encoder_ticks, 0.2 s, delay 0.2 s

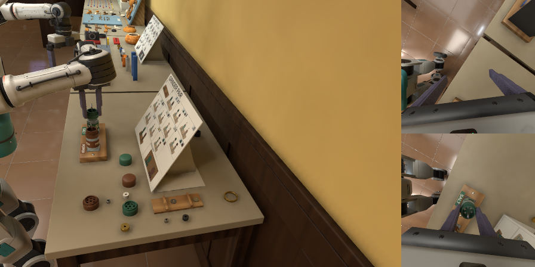R joints 103 12 -100 95 -78 82 -9, 417 6 104, 0 0 -100, 100 -1 0, 46. L joints 112 62 -97 108 -76 98 -21, 420 300 183, 0 0 -100, 93 37 0, 128. Torso joints 360. Base. Camera 74 -1070 693, 56 65 -51, 79 -60 11
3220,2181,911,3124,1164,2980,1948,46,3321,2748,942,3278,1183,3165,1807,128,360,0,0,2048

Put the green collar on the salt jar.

3218,2181,905,3125,1161,2973,1997,38,3321,2747,942,3277,1183,3165,1806,128,360,0,0,2048
